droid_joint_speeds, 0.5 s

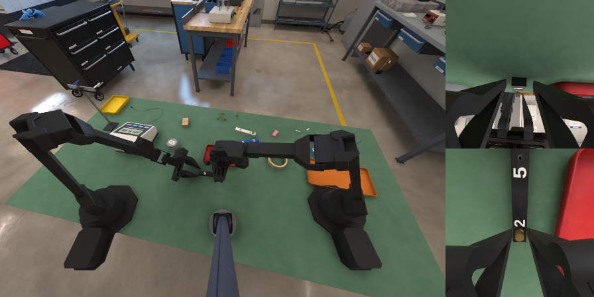R joints 73 36 74 -1 70 167, 212 12 879, 1 -1 -100, 100 -6 1, 21. L joints 44 15 140 107 44 -150, 227 119 867, -11 -82 -56, 99 -14 1, 36. Head 0 55. Camera -88 0 1508, 57 0 -82, 0 -100 0

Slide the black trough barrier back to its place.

[0.00, -0.04, -0.02, 0.02, 0.05, -0.11, 0.45, -0.26, -0.49, 0.05, -0.81, 0.11, 0.55, 0.46, 0.00, 0.00]
